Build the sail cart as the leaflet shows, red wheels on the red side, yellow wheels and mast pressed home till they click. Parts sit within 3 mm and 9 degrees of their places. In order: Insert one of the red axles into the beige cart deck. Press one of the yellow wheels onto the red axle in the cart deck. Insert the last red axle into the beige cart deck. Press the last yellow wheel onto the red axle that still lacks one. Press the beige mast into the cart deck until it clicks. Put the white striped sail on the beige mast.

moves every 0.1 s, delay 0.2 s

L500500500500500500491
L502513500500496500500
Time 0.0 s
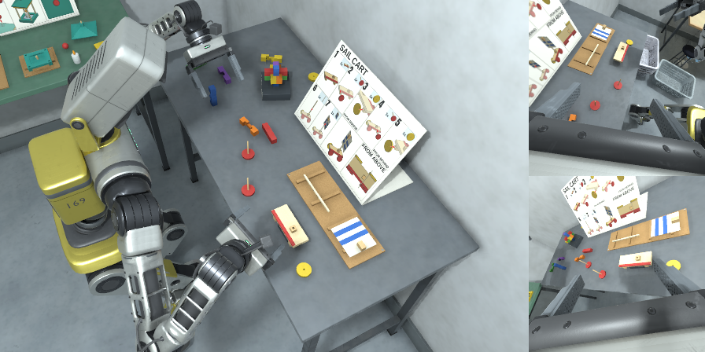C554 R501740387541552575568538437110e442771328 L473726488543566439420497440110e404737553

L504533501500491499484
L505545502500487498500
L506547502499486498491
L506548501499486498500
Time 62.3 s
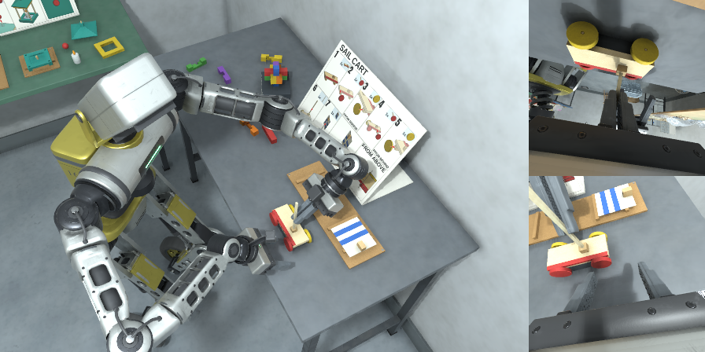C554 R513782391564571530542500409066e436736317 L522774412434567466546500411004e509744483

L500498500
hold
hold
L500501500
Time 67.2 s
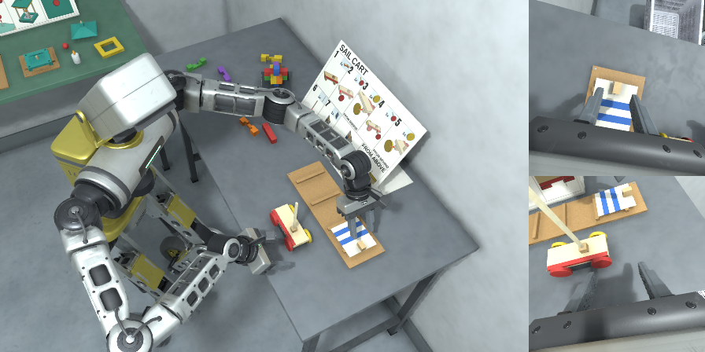C554 R513782391564571530542500409066e436736317 L568781405519591463411500454042e511735480

L501516496
L501513497
L501508498
L501504499
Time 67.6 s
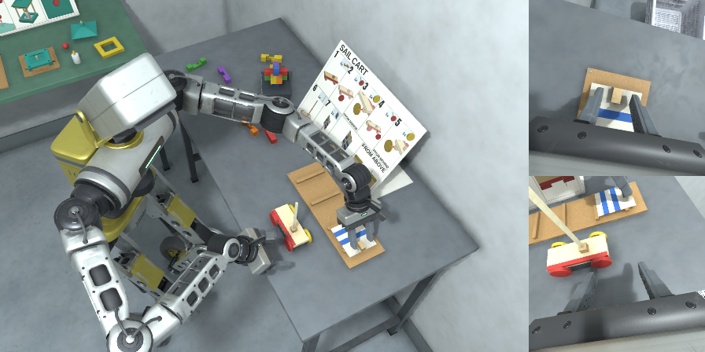C554 R513782391564571530542500409066e436736317 L569789402519591463411500454042e510738475

hold
hold
L500500500499500500460
L500500500499500500460
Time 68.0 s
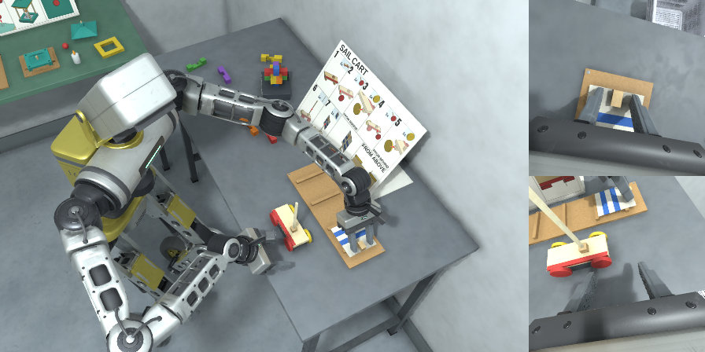C554 R513782391564571530542500409066e436736317 L570792401519591463411500454042e510739474

L500500500500500500475
hold
hold
hold
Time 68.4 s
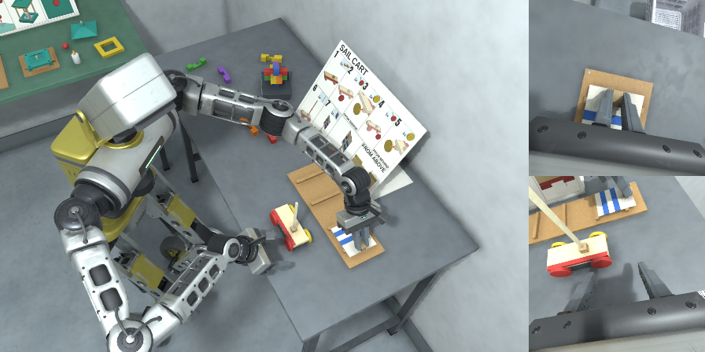C554 R513782391564571530542500409066e436736317 L570792401519591463411500454014e510740474

L499485500
L497471501499500500500
L493470503496500498500
L490477503491501496500
R500500500 L488482504487501494500
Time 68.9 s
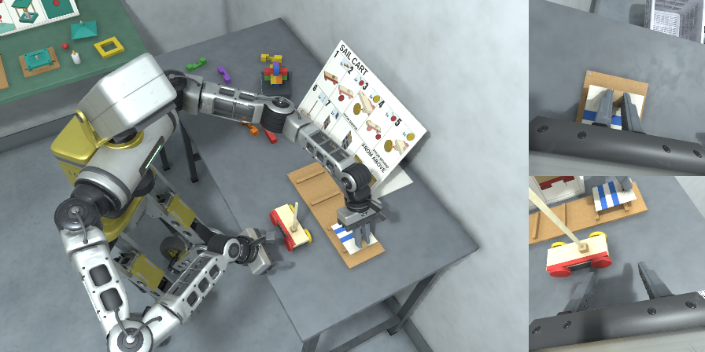C554 R513782391564571530542500409066e436736317 L569785401519591462411500454014e510737476

L486484504484502493500
L484483504483502493500
L483482504483502493500
L484480504483502492500
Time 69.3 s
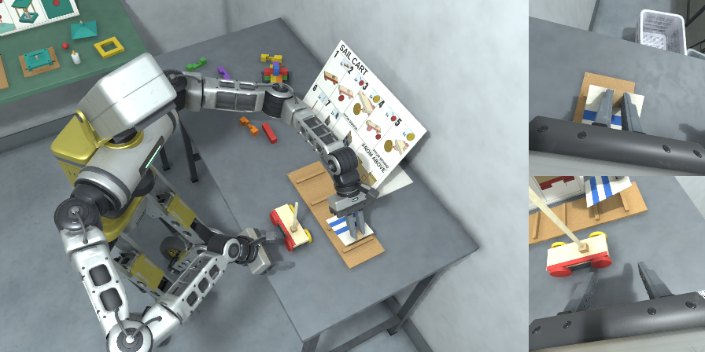C554 R513782391564571530542500409066e436736317 L564777403527580447411500455014e510739492

L485478504483502493500
L487478503483503493500
L489477502483503493500
L491476502483503493500
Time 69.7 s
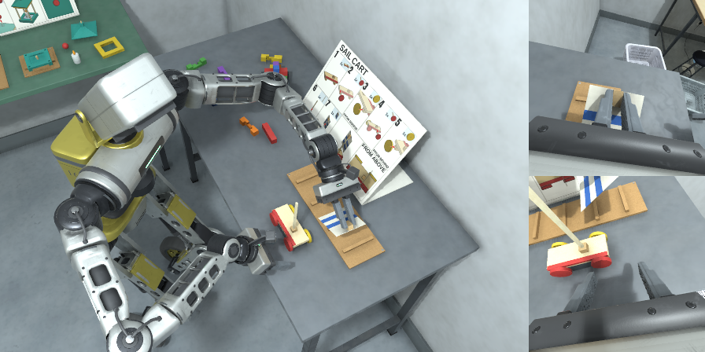C554 R513782391564571530542500409066e436736317 L557768405533561428409499458014e506743508

L492475502483503494500
L493474502483503494500
L493473501482503493500
L491475501482503493500
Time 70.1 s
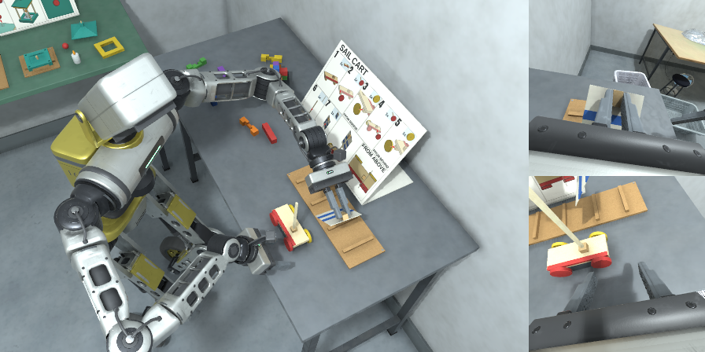C554 R513782391564571530542500409066e436736317 L553757406535537414408499462014e501747517

L488478501483503494500
L486480500483502494500
L484483500483500493500
L478488500483498493500e494501508
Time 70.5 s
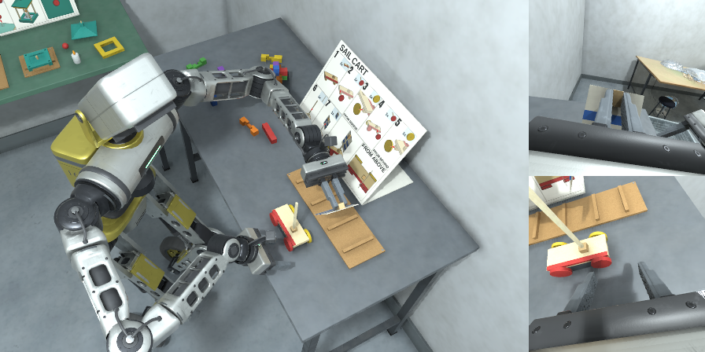C554 R513782391564571530542500409066e436736317 L549746406533510406406499466014e497750521

L473492500483495493500e498492509
L469497501483494493500e495505504
L467503501484494494500
L468505502485495494500
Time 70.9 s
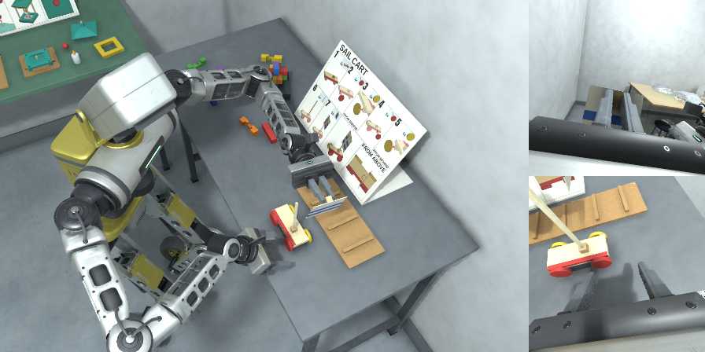C554 R513782391564571530542500409066e436736317 L539740407536482408407500463014e494752524

L472506505487496494500
L480510510492498496500
L487513513
L493509509500500500500
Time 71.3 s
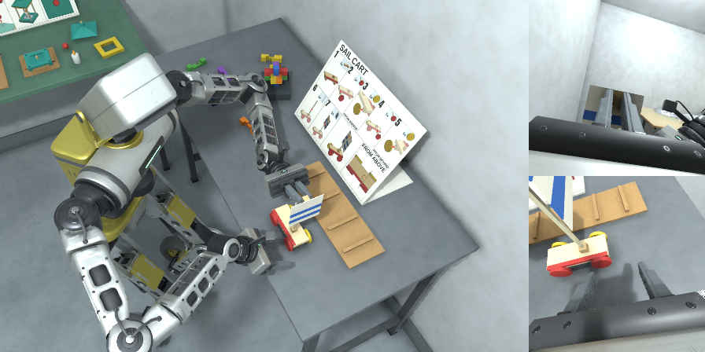C554 R513782391564571530542500409066e436736317 L526743408541460418410500456014e490761524

hold
hold
hold
hold
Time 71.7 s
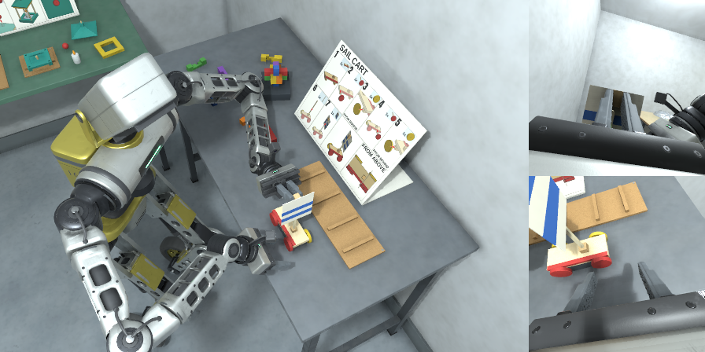C554 R513782391564571530542500409066e436736317 L522746411541457419411500455014e487762526

hold
L500501500
L501503500501499500500
L501505500502499500500
L501505500
L500506501
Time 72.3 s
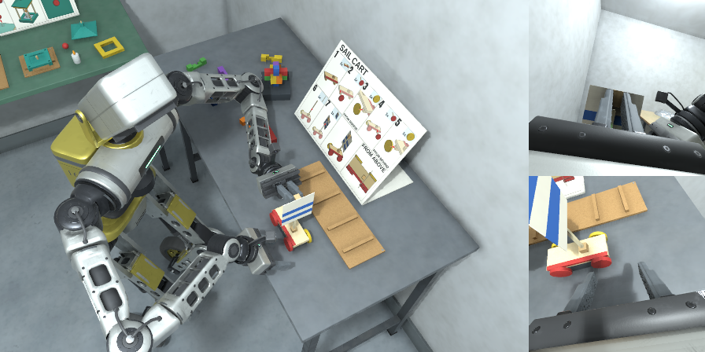C554 R513782391564571530542500409066e436736317 L523747411541458419411500455014e487762526

L500506500
L500506500
L500506500
L500506500
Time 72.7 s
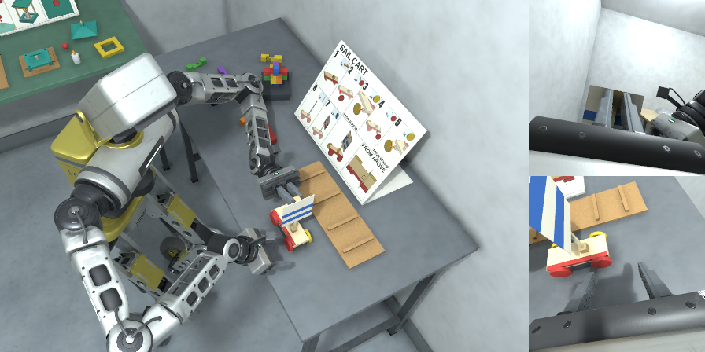C554 R513782391564571530542500409066e436736317 L523749412541459419411501455014e487763526

L500506500
L500506500
L500506500
L500504500
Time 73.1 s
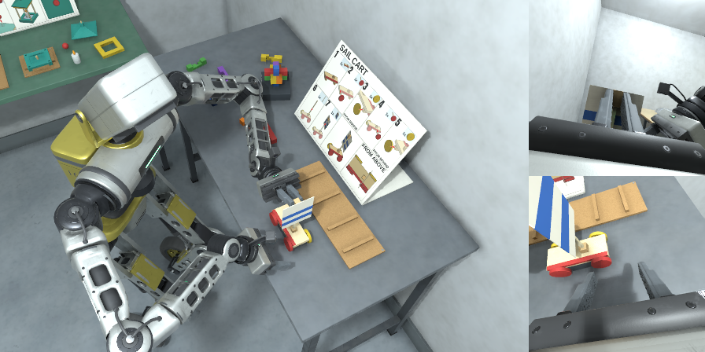C554 R513782391564571530542500409066e436736317 L523752412541459419411501454014e486763526

hold
L500501500500500501500
hold
hold
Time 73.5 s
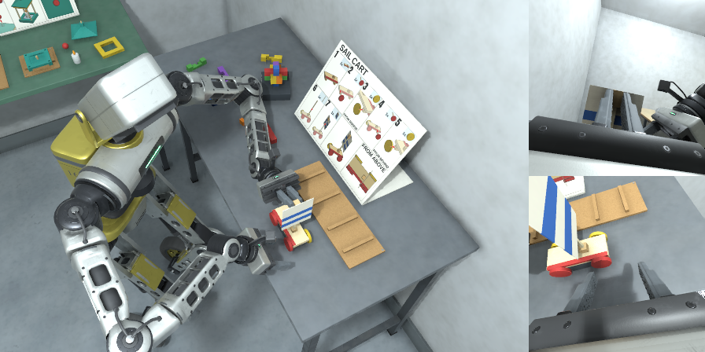C554 R513782391564571530542500409066e436736317 L523753412541458419411500454014e486764526

R492494489 L500501500500500500515
R484488478 L499501502
R481485474 L494498512
R483487477 L489495523500500500513
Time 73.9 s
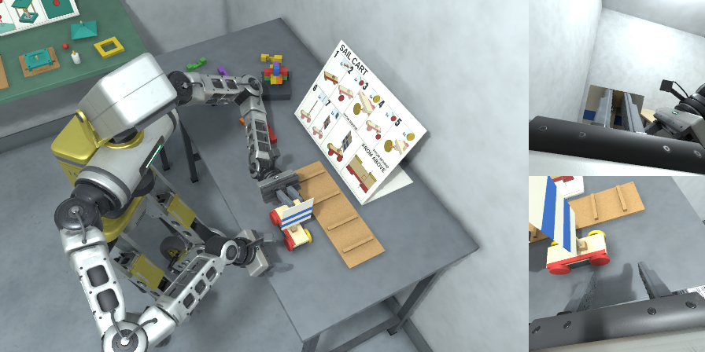C554 R511781388564571530542500409066e434735316 L523754412541458419411500455029e486764526

R489492486 L485502531
R496497495 L483510535500500500518
L482516537
L482518534
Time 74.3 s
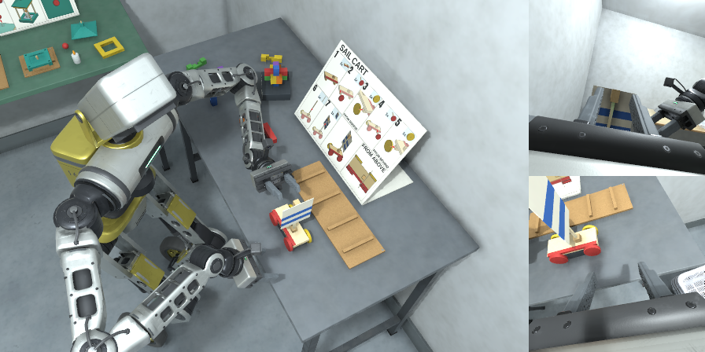C554 R505776380564570530542500409066e422731310 L517754422542459419411500454056e482759534

L488512521
hold
hold
hold
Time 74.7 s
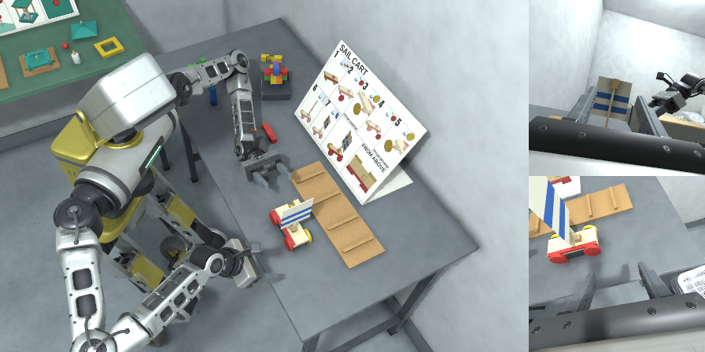C554 R505776380564571530542500409066e422731310 L511760434542459419411500454060e476753543

L500500500
hold
hold
hold
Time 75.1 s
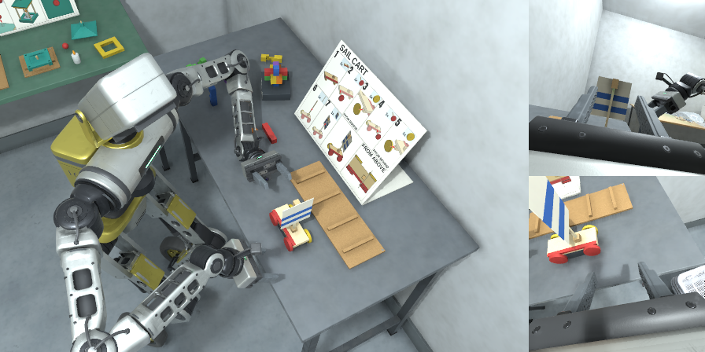C554 R505776380564571530542500409066e422731310 L511760434541459419411500454060e476753543

hold
hold
hold
hold
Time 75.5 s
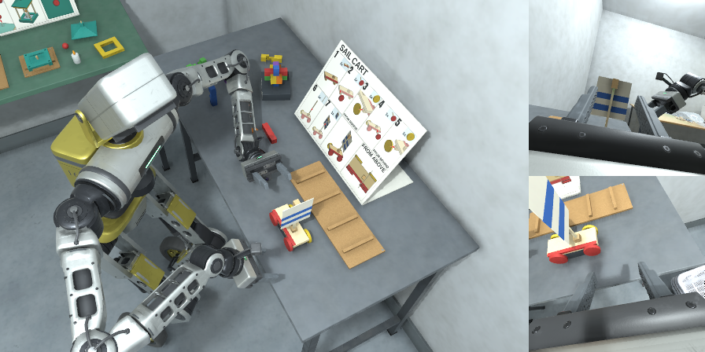C554 R505776380564571530542500409066e422731310 L511760434542459419411500454060e476753543

done
